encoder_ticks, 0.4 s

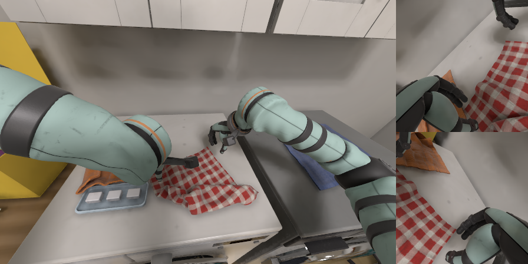R joints 78 58 -35 118 101 -111 80, 540 -131 163, -4 -2 -100, 91 40 -4, 32, tips 12 17 105, 18 62 105, 3 61 105. L joints 152 48 -115 126 106 -75 138, 466 50 164, -4 0 -100, -98 -17 4, 32, tips 12 -17 105, 18 -61 105, 3 -61 105. Torso joints 122. Base. Head -8 22. Camera 245 -14 474, 76 -13 -63, -13 -99 4
2938,2705,1648,3390,3201,789,2953,32,12,17,105,18,62,105,3,61,105,3782,2589,734,3486,3256,1193,3613,32,12,-17,105,18,-61,105,3,-61,105,122,0,0,2048,1958,2299

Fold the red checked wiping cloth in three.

2947,2656,1643,3336,3136,812,2915,32,13,18,105,18,62,105,3,61,105,3792,2587,706,3484,3247,1176,3670,32,12,-18,105,18,-61,105,3,-61,105,122,0,0,2048,1958,2299
